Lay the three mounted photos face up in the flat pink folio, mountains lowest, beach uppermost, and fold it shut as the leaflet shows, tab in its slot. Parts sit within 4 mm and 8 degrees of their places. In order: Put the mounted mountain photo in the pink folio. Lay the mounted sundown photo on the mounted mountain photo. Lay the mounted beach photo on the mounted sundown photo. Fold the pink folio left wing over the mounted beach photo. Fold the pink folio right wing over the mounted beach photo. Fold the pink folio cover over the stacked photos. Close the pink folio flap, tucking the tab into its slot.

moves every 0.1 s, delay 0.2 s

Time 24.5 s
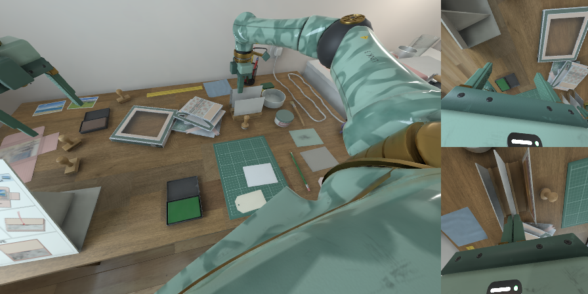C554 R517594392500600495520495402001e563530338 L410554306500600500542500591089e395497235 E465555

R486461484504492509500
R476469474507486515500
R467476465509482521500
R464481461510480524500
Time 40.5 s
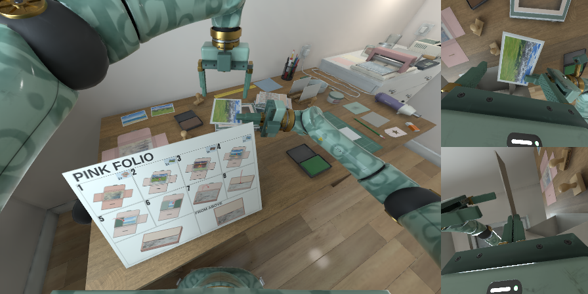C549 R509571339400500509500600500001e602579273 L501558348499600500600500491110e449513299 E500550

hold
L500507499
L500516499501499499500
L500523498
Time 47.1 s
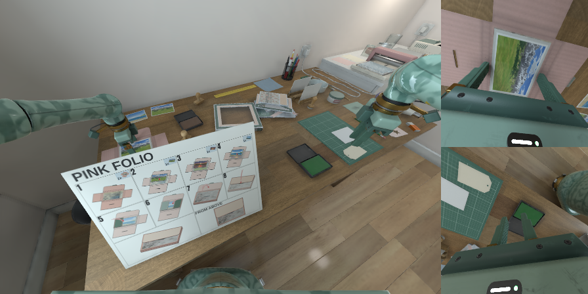C549 R611592333500600500460500408028e626543262 L403624351500600500457500590102e389538287 E500550

L520457501500518500500
R500500500 L529454502500526500500e505478502
L534452503499531500500e510477504
L536452503499532500503e513479506
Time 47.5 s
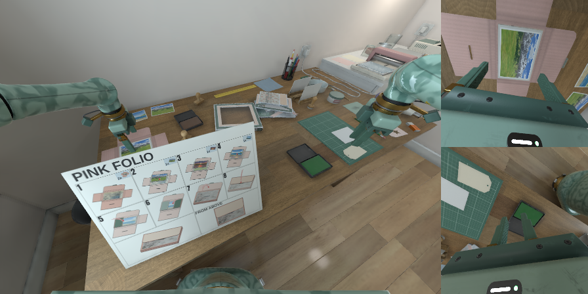C549 R611592333500600500460500408028e626543262 L407612351500600500467500594105e388531286 E500550

L536453502499532500500e514482506
L537452502500533500500e517480507
L539455501500533500500
L542460500499532500500
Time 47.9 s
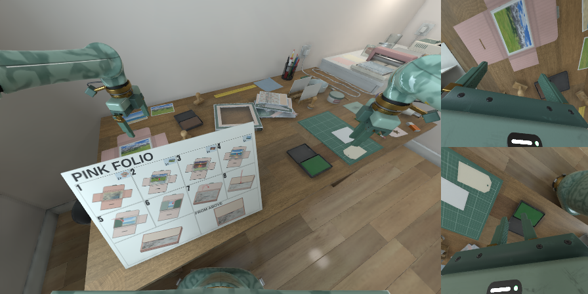C549 R610592334500600500460500408028e626543262 L423589353500600500520500598108e393521288 E500550

L546466499499531499500
L550472497500531499500
L554476495500530500500
R500499499 L556479495500529500500e537491511
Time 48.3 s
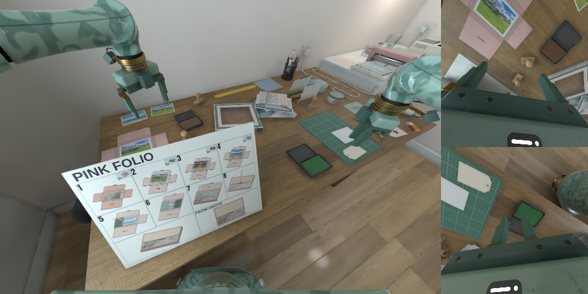C549 R610592334500600500460500408028e626543263 L442571353500600500565500576108e403515292 E500550

L556481495500529500500e538492508
L555483495500528499500
L554488494500525499500
L555493494501522500500
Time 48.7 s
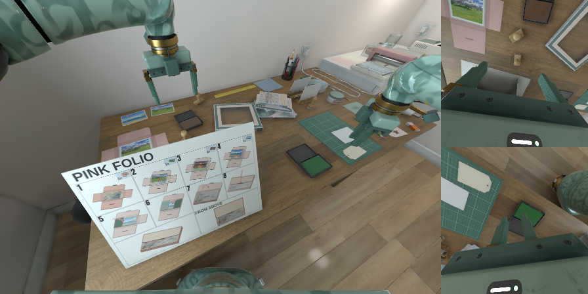C549 R610592334500600500460500408028e626543262 L463562351500600500590500544108e419511297 E500550

L553496495501519500500
L548499495500517499500
L536500496500512499500
L523500498501508500500
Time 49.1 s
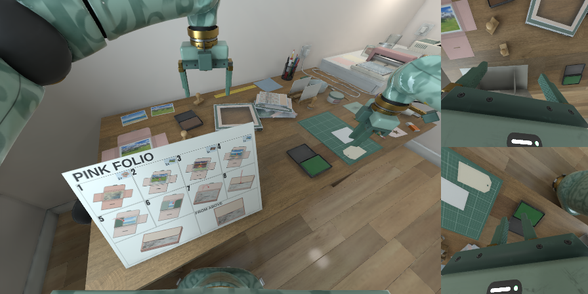C549 R610592334500600500460500408028e626543263 L490558349499600500600501505108e438512300 E500550

L510500499
L503500499
L500499499500500499500
hold
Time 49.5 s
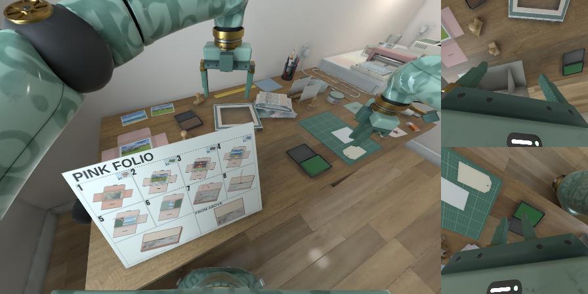C549 R610592334500600500460500408028e626543263 L502558348500600500600500491108e450514299 E500550

hold
B500498501
B500494504
B500489508
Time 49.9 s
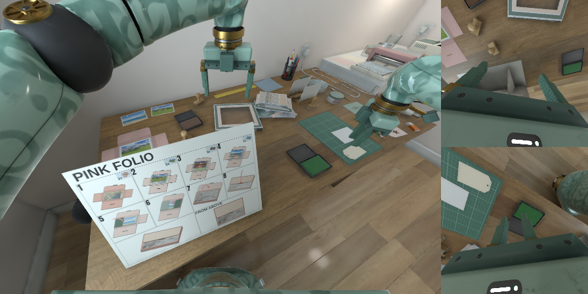C549 R610592334500600500460500408028e626543263 L502558348500600500600500490108e449514299 E500550

B501485511
B501480514
B501476516
B501472519
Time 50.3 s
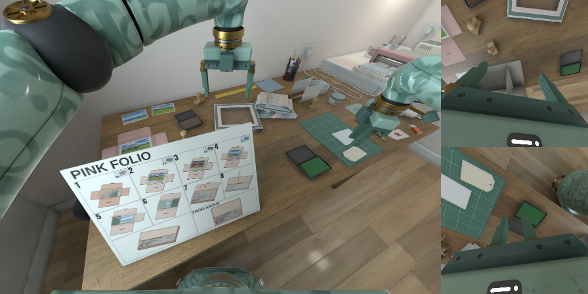C549 R611592334500600500460500408028e626543263 L502558348500600500600500491108e449514299 E500550

B502468522
L500500500 B502464525
B502461527
B503458529
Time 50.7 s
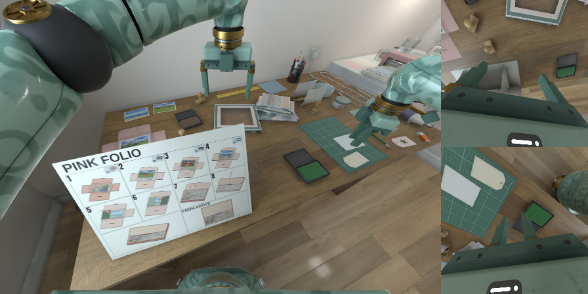C549 R611592334500600500460500408028e626543263 L502558348500600500600500491108e449514300 E500550

B503454532
B503452533
B503449535
B503447537
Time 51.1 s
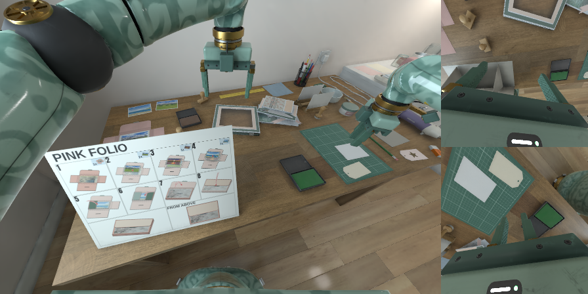C549 R611592334500600500460500408028e626543263 L502558348500600500600500491108e449514299 E500550

B503445538
B504444539
B504443540
B504442540
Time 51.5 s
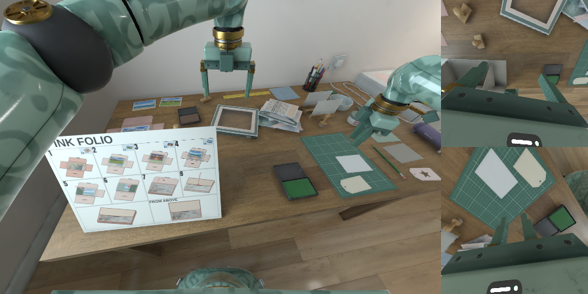C549 R611592334500600500460500408028e626543263 L502558348500600500600500491108e449514299 E500550

B504440541
B504440541
B504440542
B504440541
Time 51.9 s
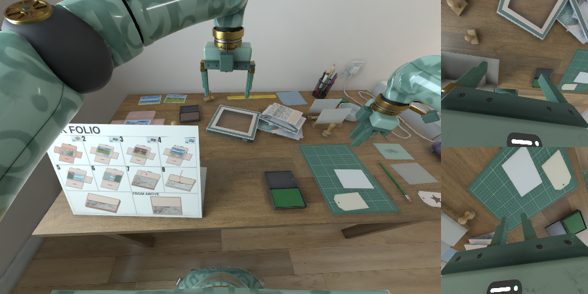C549 R610592334500600500460500408028e626543263 L502558348500600500600500491108e449514299 E500550

B504441540
B504444539
B504445538
B503447537
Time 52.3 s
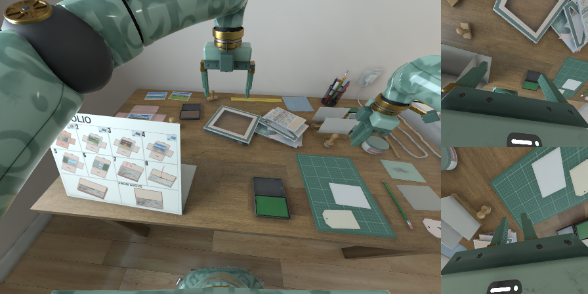C549 R610592334500600500460500408028e628543265 L502558348500600500600500491108e451514299 E500550

B503449536
B503450534
B503454531
B503457530
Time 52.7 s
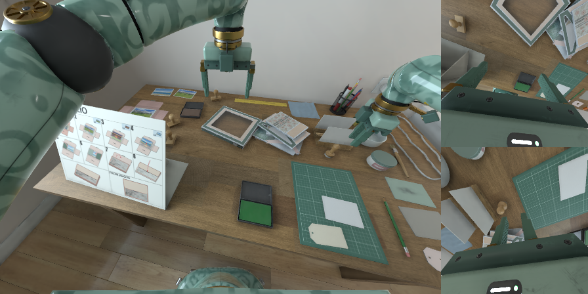C549 R611592334500600500460500408028e628543265 L502558348500600500600500491108e451514299 E500550

B502461528
B502464525
B502467522
B501471520
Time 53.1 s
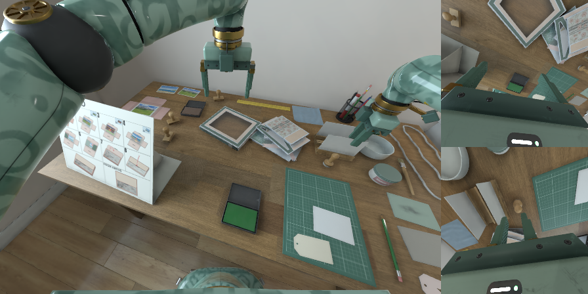C549 R610592334500600500460500408028e625543262 L502558348500600500600500491108e449514299 E500550

B501475517
B501480514
B500484511
B500488508
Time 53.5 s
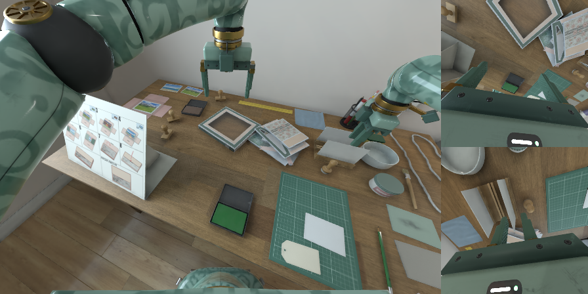C549 R610592334500600500460500408028e625543263 L502558348500600500600500491108e449514299 E500550

B501493505
hold
hold
hold
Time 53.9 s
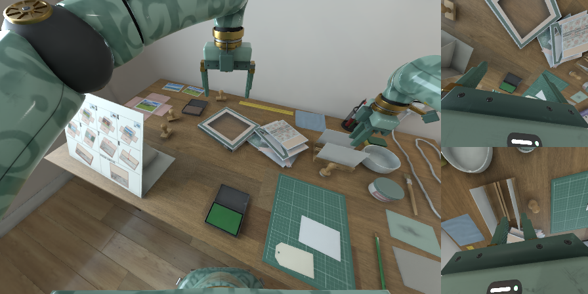C549 R610592334500600500460500408028e625543263 L502558348500600500600500491108e449514299 E500550

hold
hold
hold
hold
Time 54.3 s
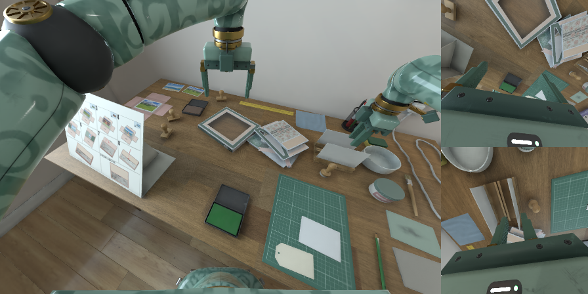C549 R610592334500600500460500408028e626543263 L502558348500600500600500491108e449514299 E500550

R495503501499500500500
R490508503498500501500
R486513505498500501500
R484517505497500502500
R488519503
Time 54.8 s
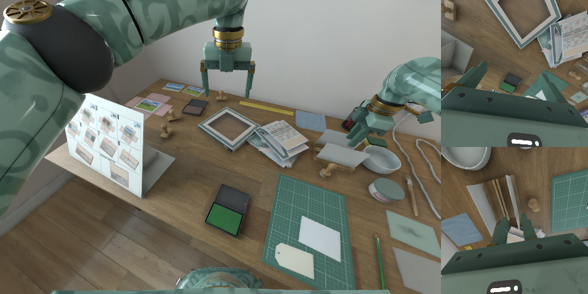C549 R609594334500600499460499408028e625544264 L502558348500600500600500491108e449514299 E500550

R494518501
R497514500500500500500
R499510500500500500472
R500505500
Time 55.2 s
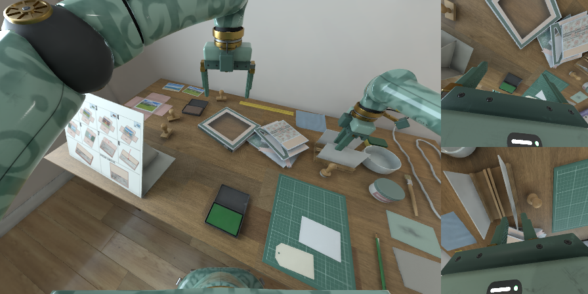C549 R604601336498600495460495408028e622547268 L502558348500600500600500491108e449514299 E500550

R500501499
hold
hold
hold
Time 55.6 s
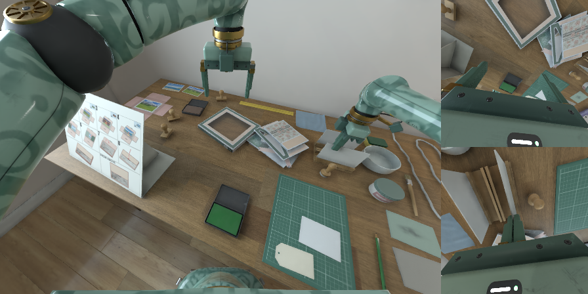C549 R603605336498600495460495408001e622549268 L502558348500600500600500491108e449514299 E500550

R500499500
R500495500
R500489500
R500480499
R500470499
R499460500
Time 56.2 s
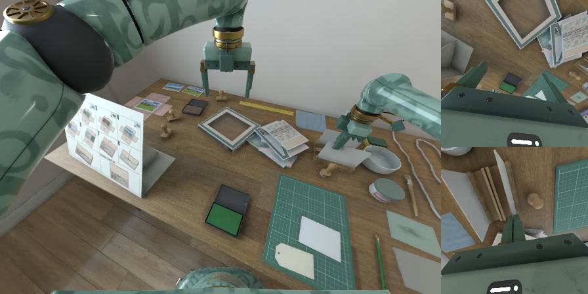C549 R603603336498600495460495408001e622548268 L502558348500600500600500491108e449514299 E500550

R497454500501499501500
R489455499505496503500
R479460498509492505500
R467468496514487509500
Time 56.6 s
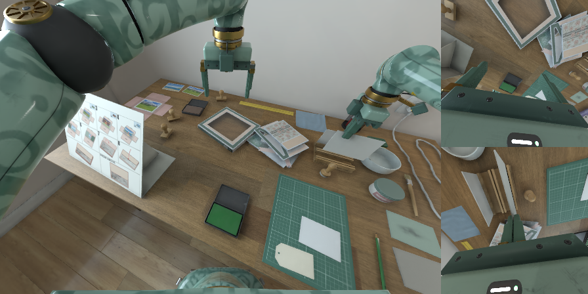C549 R603587336497600496461496408001e622541268 L502558348500600500600500491108e449514299 E500550

R455475496519482512500
R450482495522480514500
R448485495523479515500
R449489496524478515500
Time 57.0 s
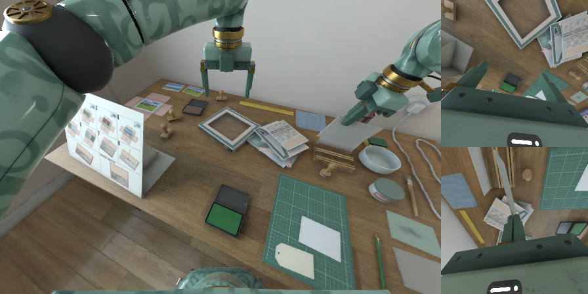C549 R589572335484597516479512403001e626539263 L502558348500600500600500491108e449514299 E500550

R450493497523478515500
R451495498523479515500
R450497498524478515500
R451500499524478515500e499515496
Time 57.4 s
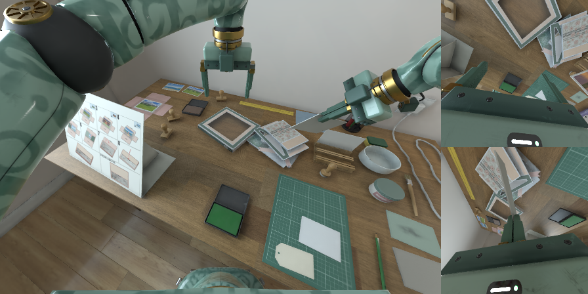C549 R566567333455581538504544410001e629544255 L502558348500600500600500491108e449514299 E500550

R451502501524478516500
R452504502524478516500
R452505503524478515500
R452505505524479515500
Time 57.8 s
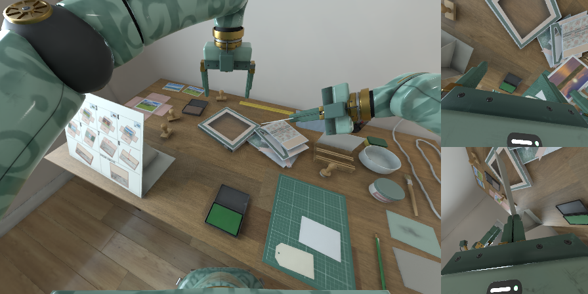C549 R545566333427553543517575436001e629551253 L502558348500600500600500491108e449514299 E500550

R452506507524479516500
R454506508523480515500
R458505507522482513500
R469503505516486510500
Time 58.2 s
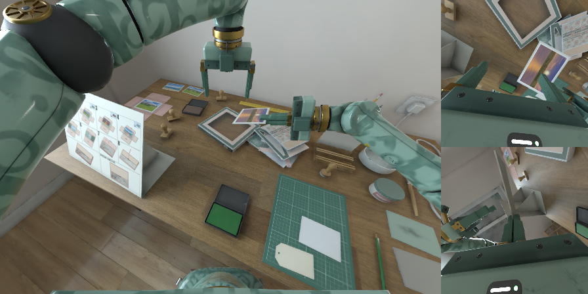C549 R524569335406521528513595472001e616572261 L502558348500600500600500491108e449514299 E500550

R479502503510491507500
R490501501505496503500
hold
hold
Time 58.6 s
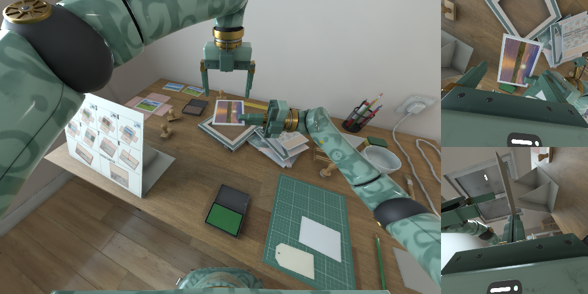C549 R510571338400501509500600498001e597586270 L502558348500600500600500491108e449514299 E500550

hold
hold
hold
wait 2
L500507498
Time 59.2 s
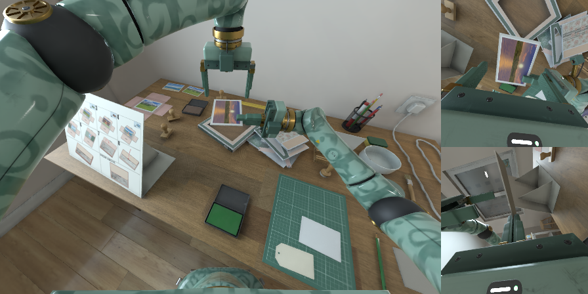C549 R509571338400500509500600500001e596587270 L502558348500600500600500491108e449514299 E500550

L501515497500499500500
L501523496501498500500
L501527495501498500500
R500499500 L501523496
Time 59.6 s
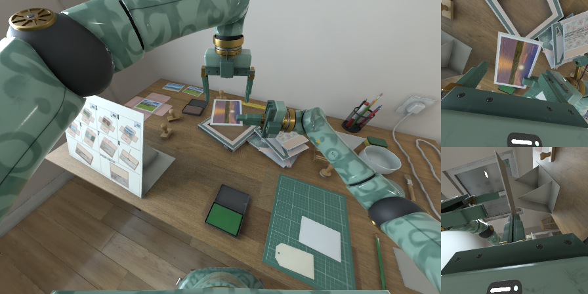C549 R509571338400500509500600500001e596587270 L502561347500600500600500491108e448516300 E500550

L501515498
L500507499
L500502499500500500486
hold
